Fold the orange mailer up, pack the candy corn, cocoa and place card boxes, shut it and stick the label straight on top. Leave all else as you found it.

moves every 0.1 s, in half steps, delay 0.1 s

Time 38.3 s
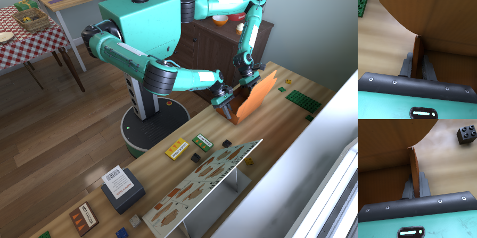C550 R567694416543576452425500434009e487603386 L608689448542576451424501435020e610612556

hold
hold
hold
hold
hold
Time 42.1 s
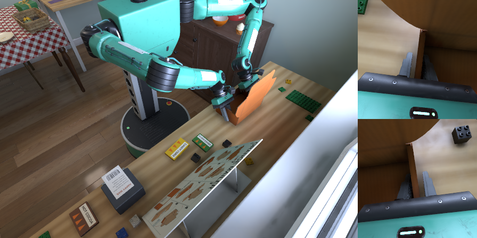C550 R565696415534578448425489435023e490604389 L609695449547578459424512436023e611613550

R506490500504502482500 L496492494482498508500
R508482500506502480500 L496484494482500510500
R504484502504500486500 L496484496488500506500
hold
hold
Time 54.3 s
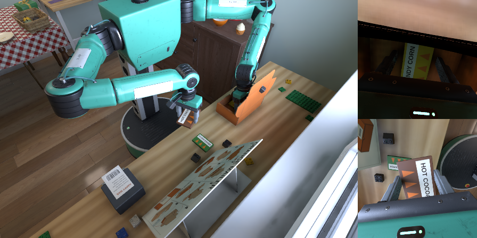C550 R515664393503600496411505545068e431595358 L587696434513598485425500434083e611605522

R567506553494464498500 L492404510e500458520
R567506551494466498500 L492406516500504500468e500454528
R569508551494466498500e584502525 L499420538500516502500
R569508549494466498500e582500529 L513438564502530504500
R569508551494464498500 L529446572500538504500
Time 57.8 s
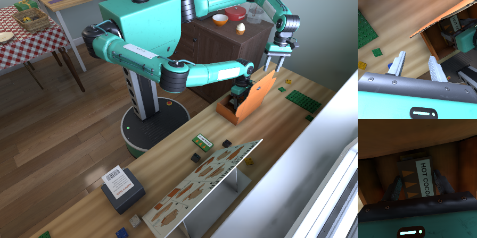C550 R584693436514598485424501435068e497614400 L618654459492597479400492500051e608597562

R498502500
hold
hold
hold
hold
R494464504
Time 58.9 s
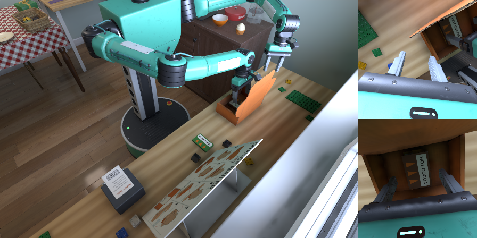C550 R580677435514598484424500435080e494603395 L618654459492597479400491500051e608597562

R427472435498500498500
R423482433498498498500
R423488433496498498500
R425492435496500498500
R425494435
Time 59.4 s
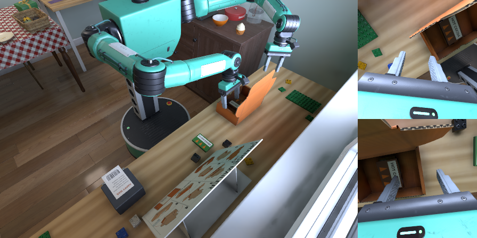C550 R561672418517597481425501434080e476597377 L618654459492597479400492500051e608597562

R421498431498500498500
R423500431496500498500e417488453
R423504433496500498500
R423506435496500498500
R423512435
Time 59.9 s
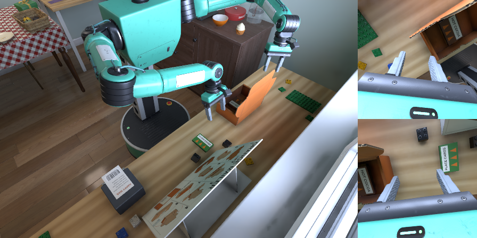C550 R541673400520596479425501434080e453595365 L618654459492597479400492500051e608597562

R425520433498500498500
R431524439496500498500
R455516461
hold
hold
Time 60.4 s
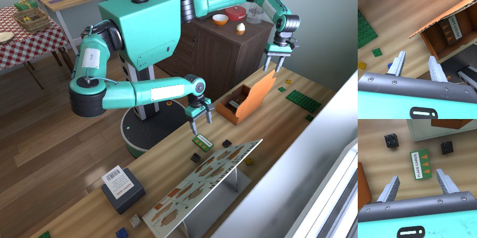C550 R528677388521595477425501434080e437597359 L618654459492597479400492500051e608597562

hold
R492530496500500500494
R486562490
R490580486500498500500e506540498
R498574486
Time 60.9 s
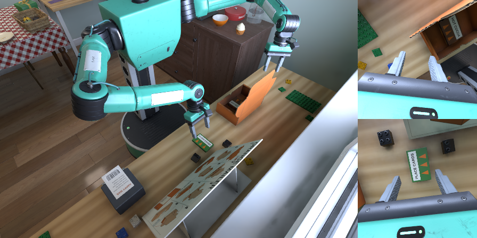C550 R527688386521595477426500433074e437602359 L618654459492597479400492500051e608597562

R502560488
R504542490
R502524494
R500512498
hold
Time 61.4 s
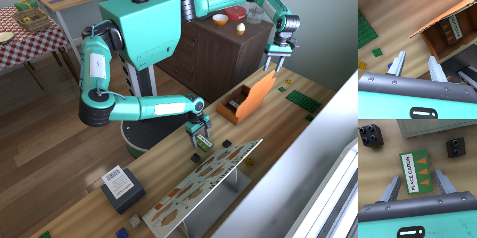C550 R528698384521595477426500433074e439608359 L618654459492597479400492500051e608597562

hold
R498498500500500500475
hold
hold
hold
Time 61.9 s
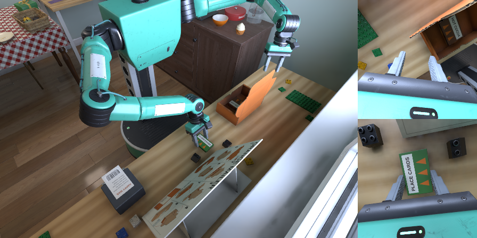C550 R528699384521595477426500433055e439608359 L618654459492597479400492500051e608597562

R496492502
R496464514500500498492
R494432526
R493416532500500500500
R493414534
R493416532
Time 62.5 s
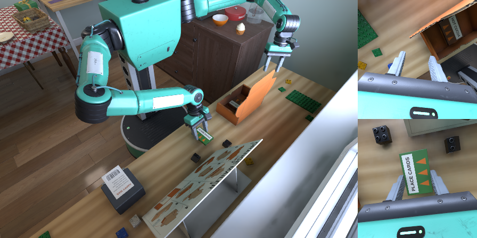C550 R527685389521595477426501433054e438600359 L618654459492597479400492500051e608597562

R494422530e502454506
R494452520
hold
hold
hold
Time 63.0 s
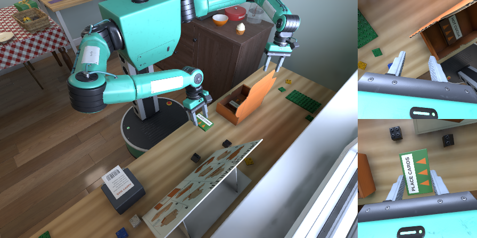C550 R526672394521595477426500433054e438593360 L618654459492597479400492500051e608597562

hold
hold
R534494531
R569490559
R587492575
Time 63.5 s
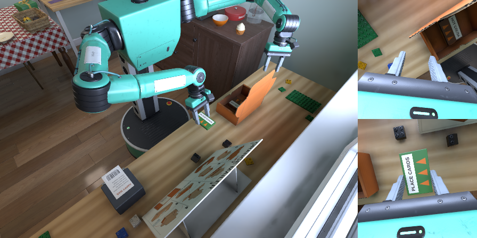C550 R533672400521595477426500433054e447594363 L618654459492597479400492500051e608597562

R585496573
R583498571500502498500e599504548
R581500571
R583502571
R585504571
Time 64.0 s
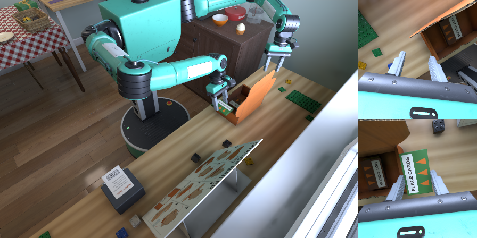C550 R556672419520595477425500434054e474595376 L618654459492597479400492500051e608597562

R583508571
R581512571500502498500
R581520569
R575528563
R547548537
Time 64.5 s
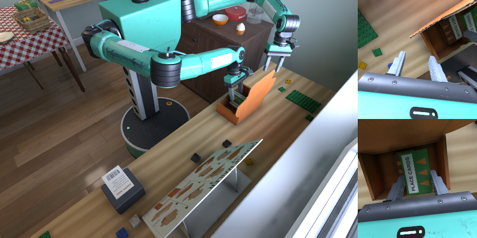C550 R578677438520595477424500435054e495602396 L618654459492597479400492500051e608597562

R518564508
R500560494
R498542494
R498524498
R498512500500500500526
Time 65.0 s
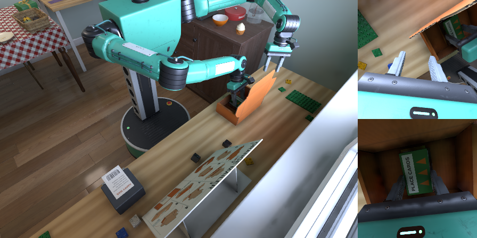C550 R581690439521595477424501434054e497610399 L618654459492597479400492500051e608597562

hold
hold
hold
hold
hold
R494472504
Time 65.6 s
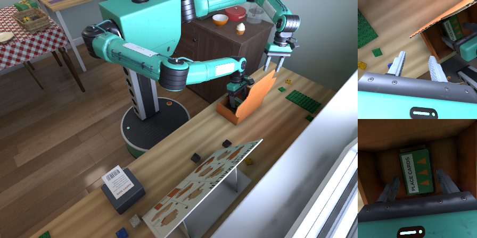C550 R581691439521595477424501435080e497610399 L618654459492597479400492500051e608597562

R492446508
R490434510
R488434508500498500470
R482426492504484504500
R474420474506470506500
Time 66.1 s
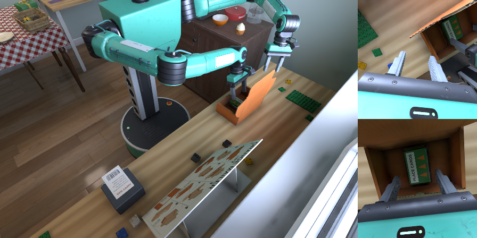C550 R579675440521595479428500431053e495601396 L618654459492597479400492500051e608597562

R465422457508464506500
R457434449508462504500
R451446439508460504500
R447456433508460504500
R445468429506462502500
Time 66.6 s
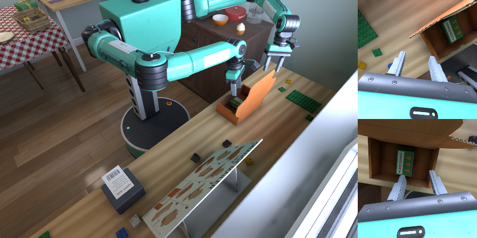C550 R568658425522597493456504410050e477594379 L618654459492597479400492500051e608597562

R443478427506462502500
R441486425506462500500
R445492429506464500500
R465496457504478500500
R484498486502490500500
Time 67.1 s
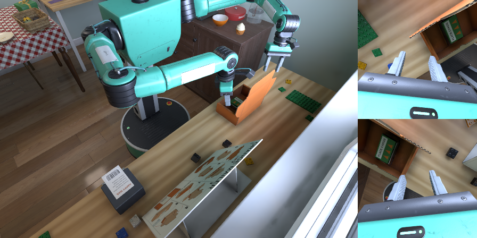C550 R555655408523597505485509401050e458597366 L618654458492597479400492500051e608597562

hold
hold
R518502482 L506500482
R537504467500502500500 L517504462
R547506459 L523508452
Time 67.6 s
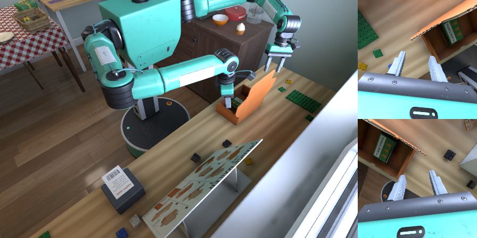C550 R559656405522597506486509401050e460598367 L620655455492597479400492500051e609597558

R549506467 L517508452500498500500
R556508503 L481506448
R559510539500502498500 L449506445498498500500e505490450
R539504539502514496500e542498527 L457504465496488502500
R512498516502526494500e512494508 L482498490494474504500
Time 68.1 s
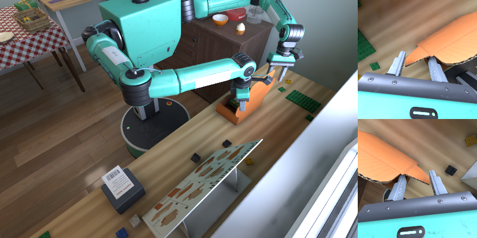C550 R573659406523597506482510402050e471600374 L616658442492597478401491496051e611595546

R496494502504532492500 L494494504494468506500
R492498502506532492500 L496496506494468508500
R494496500506530492500 L496496504494468508500
R494496502506532492500 L496496504494468508500
R494496504506534492500 L496494504494466506500
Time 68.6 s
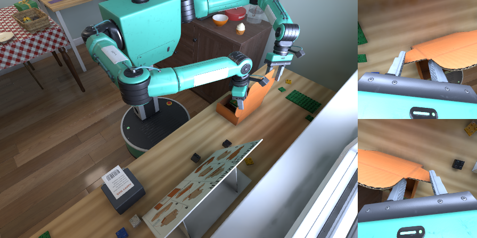C550 R572658406530595502456516412051e468599372 L615657443493595470407484468051e610596551

R492496506506536490500 L492494506494464506500
R494494508506538490500 L492494506492464508500
R494494508508538492500 L492494506492462508500
R494494508508538492500 L492494506492462508500
R494496506506536490500 L490494504492464510500
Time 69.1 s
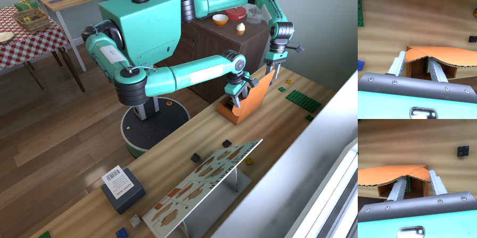C550 R571657408537593497430526433051e466598371 L614656445499593463424475440051e609597557

R496496508506532490500 L488496502492468508500e498498508
R498498510506528492500 L488496502494472506500e498494506
R498498510506526492500 L488496502494474506500
R500498512506526492500 L486496500494474508500
R500496512506526492500 L486496500494474508500
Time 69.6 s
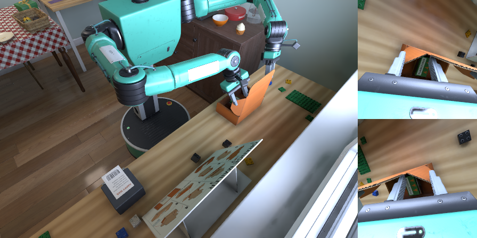C550 R571657411542590491418534455051e466598371 L611656445503590457444466424051e608597560

R502496514506526492500 L484496500492476508500
R510494524504520484500 L472494492484480506500
R517494536500514476500 L458494485478486506500
R519496532500504476500 L462494483478496504500
R516496520500496482500 L476496486482504502500
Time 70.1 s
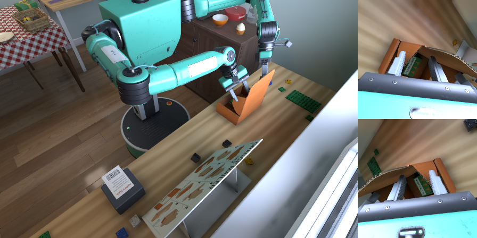C550 R574656417553583486418547469051e468599372 L605655443506584446458453423051e608599564

R508498508 L488496490
R502498502500498496500 L492498496496502500500
hold
hold
R478494480504496492500 L524494516494504506500
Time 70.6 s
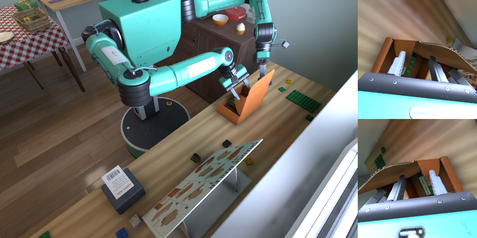C550 R576656418557581487420551467051e468601372 L603655441505581442456449426051e607600565

R461490457508494486500 L548490531488506512500
R455484447512492480500 L553482535484508516500
R461476453512488478500 L550476529482510518500
R467462465508482488500e428498473 L536478523488500524500
R472452478502476498500e450470485 L520480516497490532500
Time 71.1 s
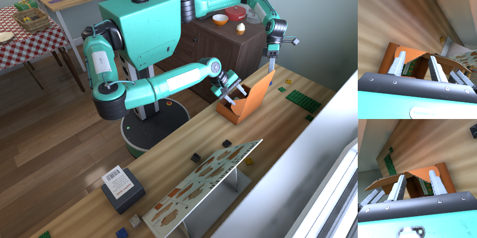C550 R567651407568573501432564465050e447604362 L616651448490573432462434435051e603605577

R470456478498474502500 L512482514503486536500e500496498
R466478473498476502460 L510482514505486536500e502496494
R474512476498476502460 L510480512507486534500e502492494
R486544484498474502460 L510486514507486536500
R506558498498474502500 L514490512507486536500
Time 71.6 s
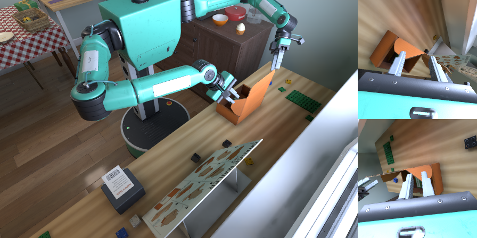C550 R561649401566574515441563449000e438603359 L619647452475570433493430429051e603604577

R518558508500474500500 L516494514509486536500
R528552518500476498500 L514502510509486534500
R528544520498478498500 L512510506509486534500
R518526514498486498500 L508516500511486534500
L504518498513488534500
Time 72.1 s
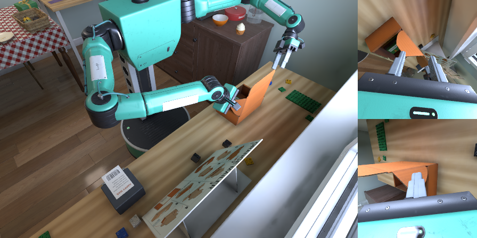C550 R567662405562574527453562438000e444613361 L623649454461565435525439425051e605605574

L498520496513488534500
R496496502500500500500 L496520494511488534500
L496522494513488534500
L496520494515488534500
L496520494515488532500
